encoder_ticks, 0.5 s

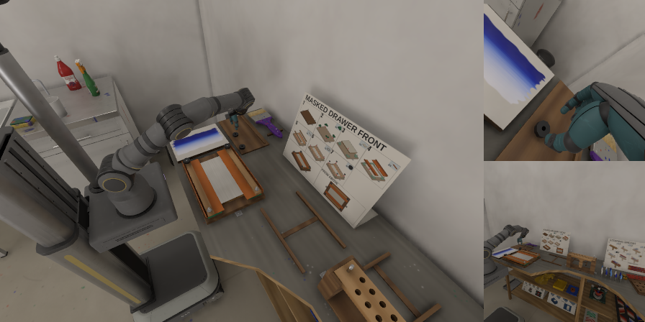R joints 14 53 42 64 5 63 -79, 557 185 88, -1 0 -100, 2 100 0, 23, tips 12 14 104, 13 65 106, 5 36 62. Torso joints 513. Base. Camera 233 -615 703, 28 65 -71, 89 -45 -5
2208,2647,2522,2779,2102,2760,1148,23,12,14,104,13,65,106,5,36,62,513,0,0,2048

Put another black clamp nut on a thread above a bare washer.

2176,2702,2509,2744,2088,2734,1136,23,13,15,104,13,65,106,5,37,62,513,0,0,2048
